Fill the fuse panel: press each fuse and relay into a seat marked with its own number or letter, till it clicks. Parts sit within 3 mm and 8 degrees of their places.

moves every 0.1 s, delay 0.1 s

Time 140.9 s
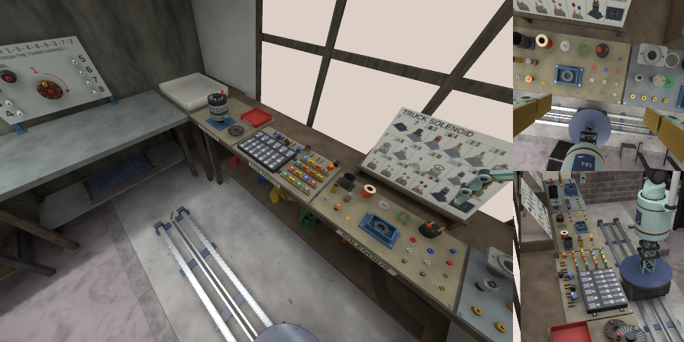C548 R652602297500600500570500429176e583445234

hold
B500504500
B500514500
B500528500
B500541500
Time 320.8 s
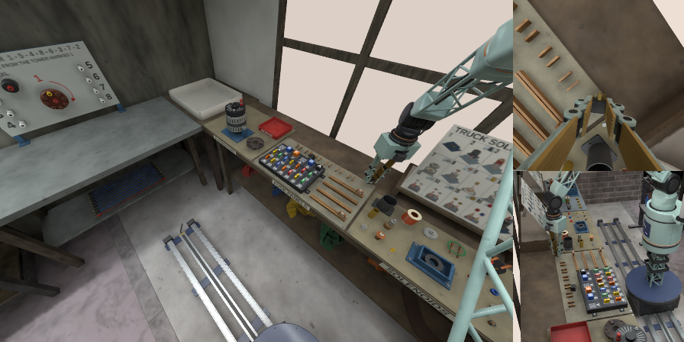C548 R644669390500600499599500489026e606500316

R497500500500537500500
R497501500500537501500
R496500500500537500500
R496500500500537500500
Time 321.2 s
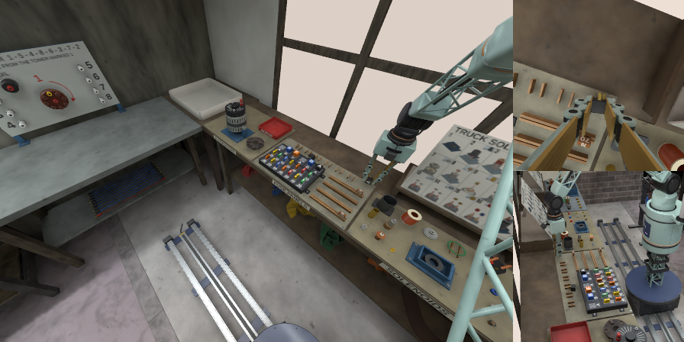C548 R642669390500600499578500438026e605500316

R496499500500536500500
R497500500500536500500
R496500501500537500500
R496500501500536500500
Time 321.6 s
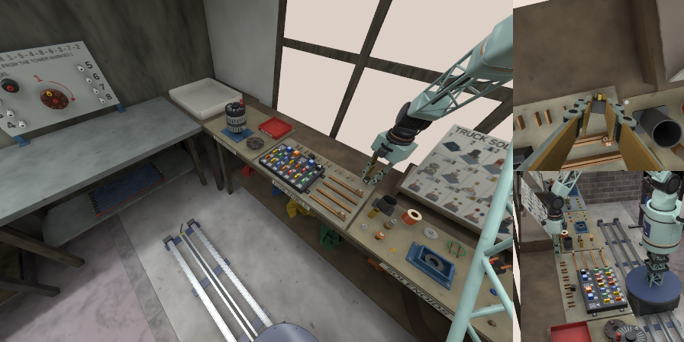C548 R641669390500600500528500404026e604499316

R496500500500534500500
R497501500501528500500
R498504500501521500500
R499505500500513500500
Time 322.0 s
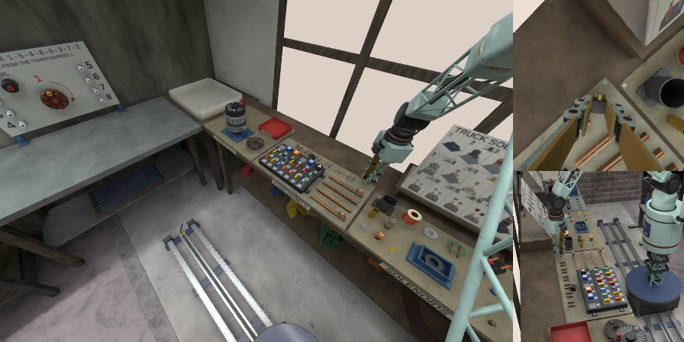C548 R639669390500600500485500401026e603499316

R499506500
R499507500500502500500
R500507500
R500505500
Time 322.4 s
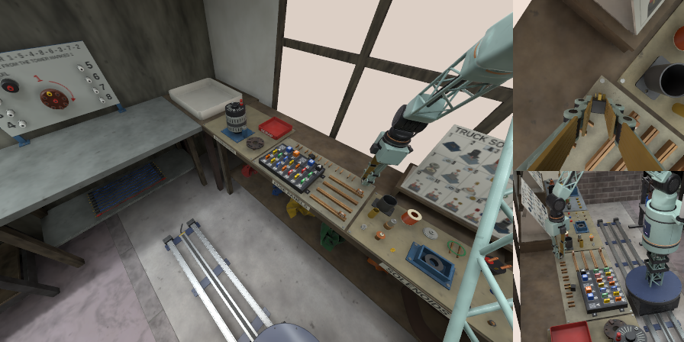C548 R639671390500600500473500404026e604501317

R500503500
hold
hold
hold
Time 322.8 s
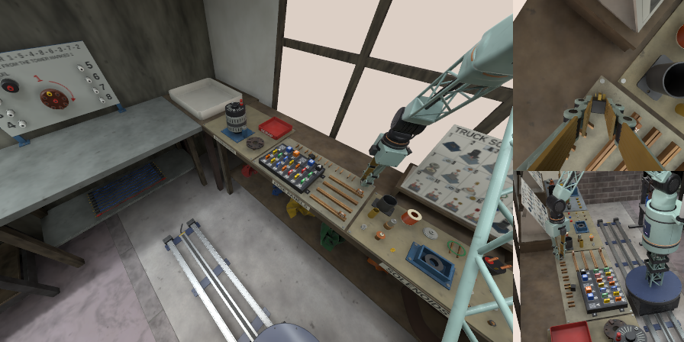C548 R639673390500600500473500404026e604501318

R500500500500500500515
hold
hold
hold
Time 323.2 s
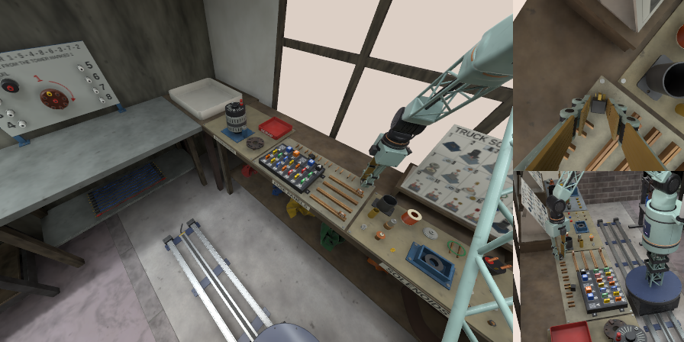C548 R639673390500600500473500404041e604501318

R500499500
R500494500
R500488500499500498500
R498482500498500493500
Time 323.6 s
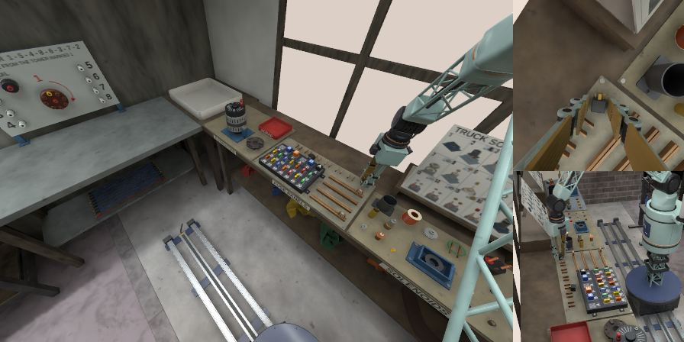C548 R639671390500600500473500404042e604501318

R496479501496500487500
R495481501494500482500
R494485502493500479500
R494490502493500476500
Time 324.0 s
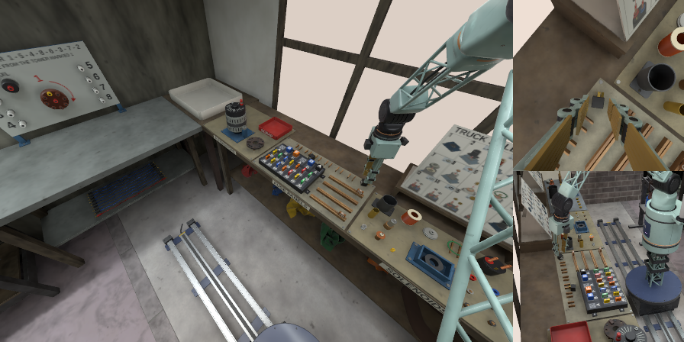C548 R637663390522597494473500404042e590495319

R493495502492500474500
R493501503491500472500
R494504503492500473500
R495505502493500475500
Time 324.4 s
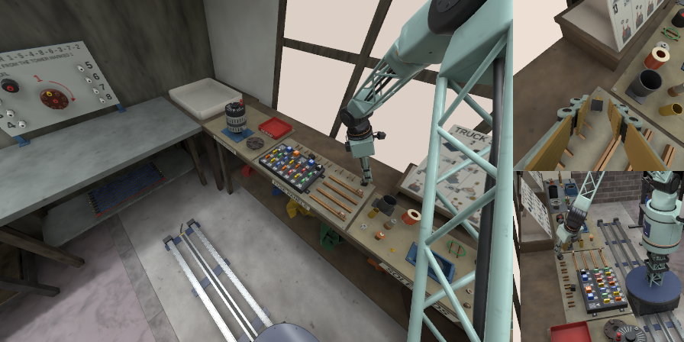C548 R635662391551585485473499404042e577500326

R497506502495500482500
R498508502497500490500
R500506499
hold
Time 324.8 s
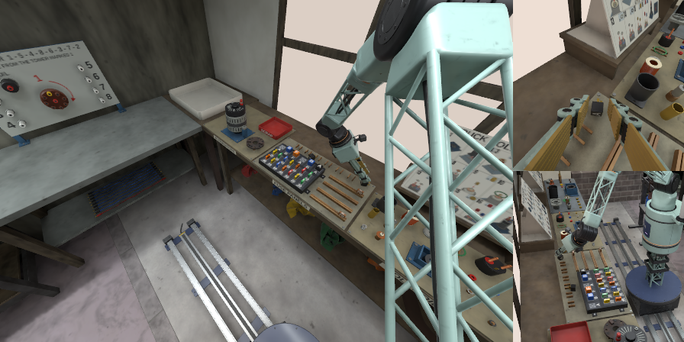C548 R633664391567571480472499404042e567510336

hold
hold
R500503501
R500507501
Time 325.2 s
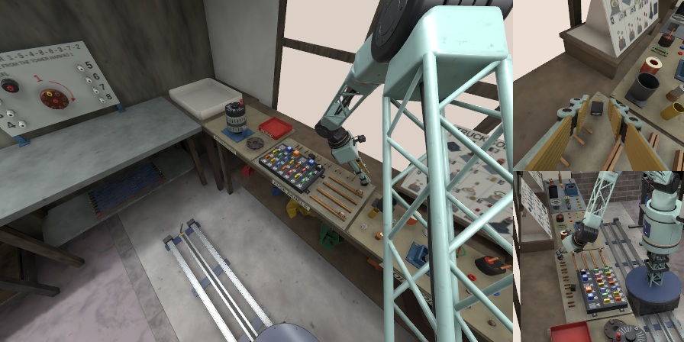C548 R633665391568571480472500404042e566511337

R500512501500500499500
R500514500
R500514500
R500512500
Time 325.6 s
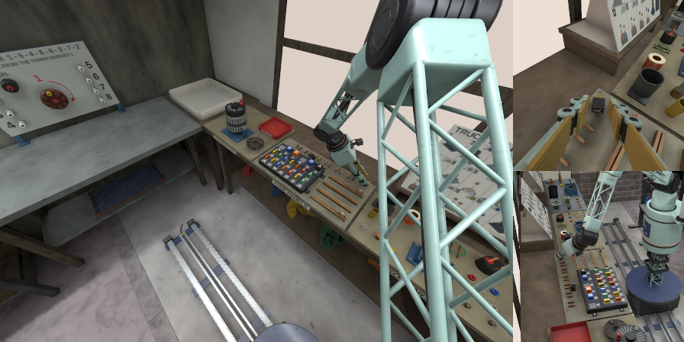C548 R633670391568570480472500404042e566515339

R500510500
R500507500501500501460
hold
R500500500500500500500
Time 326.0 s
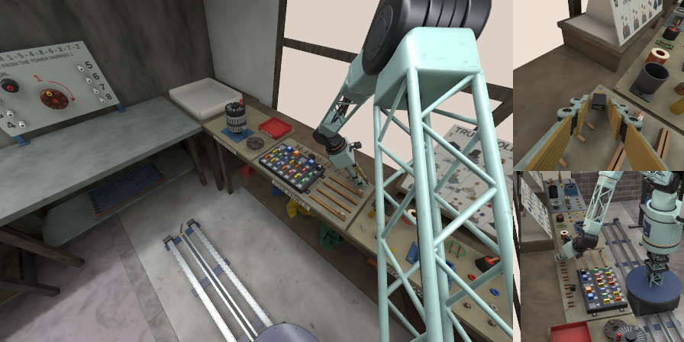C548 R633674392568571480472500404031e567517340

hold
hold
hold
R500499500
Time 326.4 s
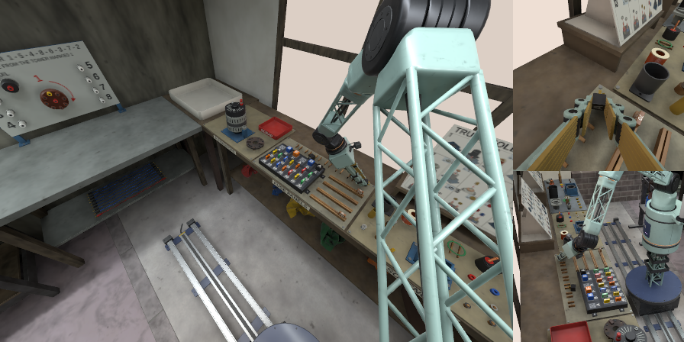C548 R633674392568571480472500404026e566518341

R500494500
R500487500
R497478502501500502500
R491471504503501506500
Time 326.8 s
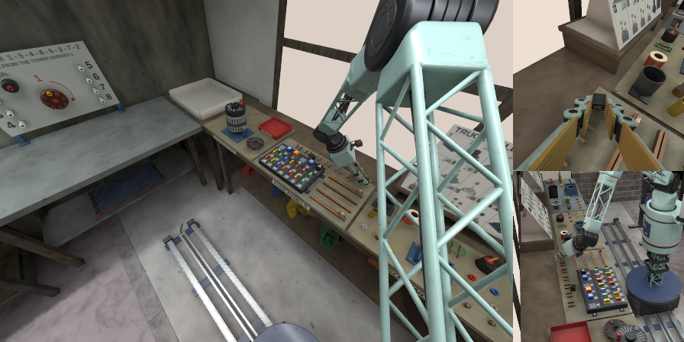C548 R633668392568571481472500404026e566513338

R480465510507504512500
R470464515511506519500
R463469520513508525500
R459475522515508528500
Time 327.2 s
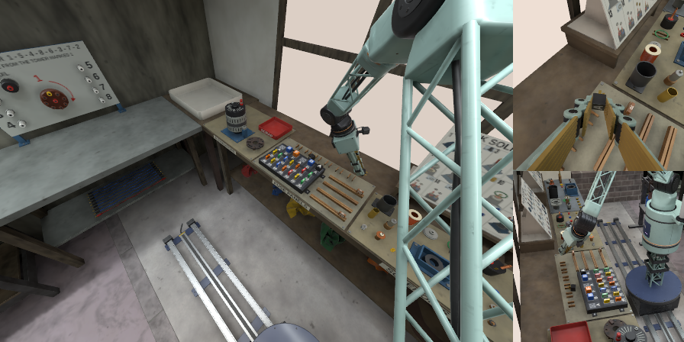C548 R621654398548587488465507407026e567497326

R461484522515507527500
R463491520515507526500
R466497519515507525500
R469499516513506523500
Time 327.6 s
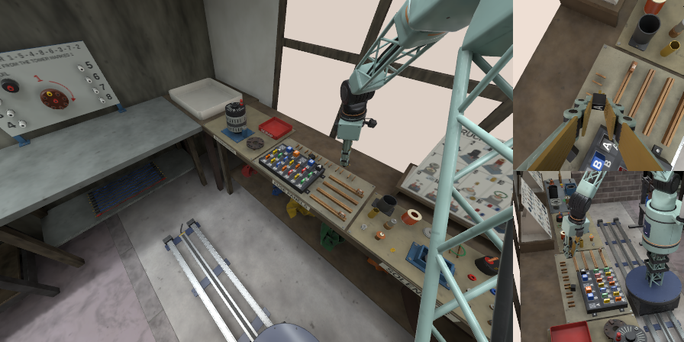C548 R607650405520598502453511412026e571489318

R471499515512505521500
R473501515512505520500
R474501513511504519500
R476500512511504518500
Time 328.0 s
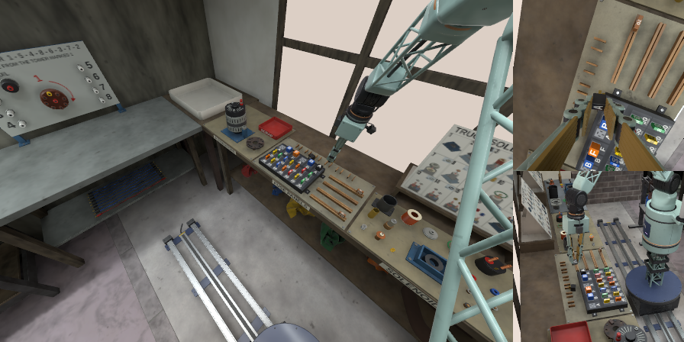C548 R594650412494598517443511418026e577486314

R476501512510504518500
R477502512510504517500
R477503513510504517500
R476503512510505517500
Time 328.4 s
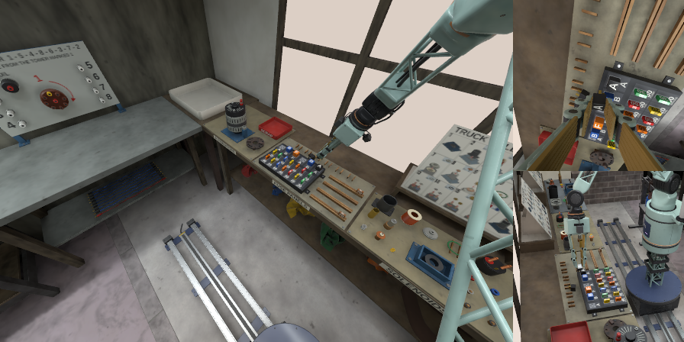C548 R584650417473591531436508423026e581486313

R477507512510505517500
R477511512510504516500
R478514512510504515500
R483517509508503512500
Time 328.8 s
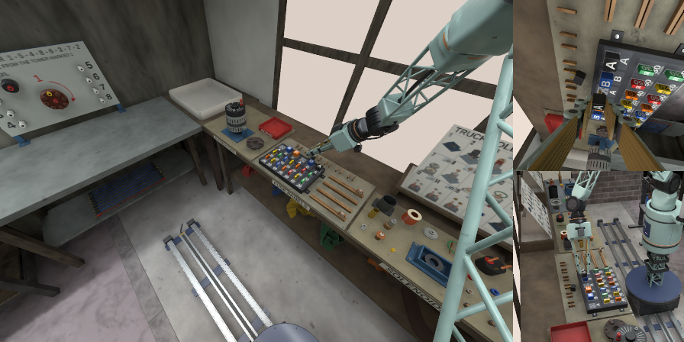C548 R573653422457579545430503428026e586491316

R490518506506502509500
R495516503
R498512501
hold
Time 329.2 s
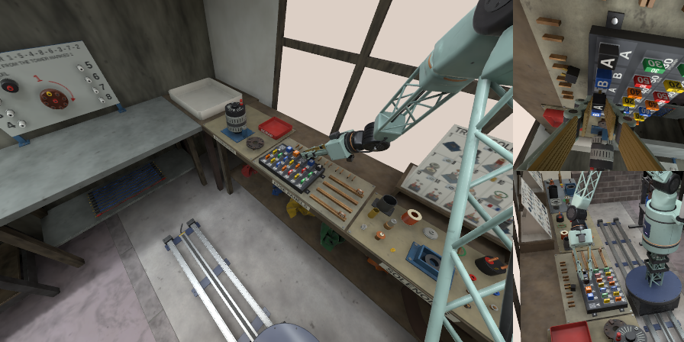C548 R569660424451570551428500430026e590499322

hold
R500500500
hold
hold
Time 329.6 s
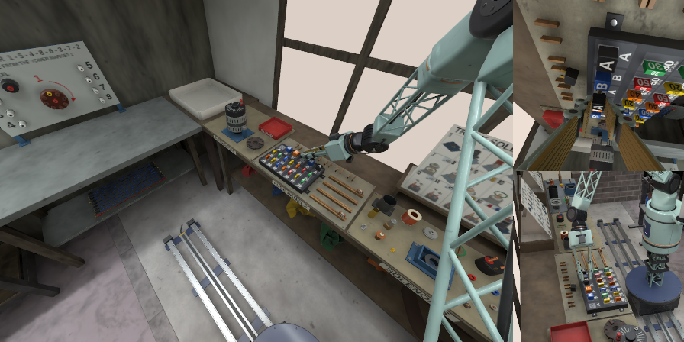C548 R569661424451571551428500430026e590500323

hold
R500501499
R500503499
R500505499
R500507499
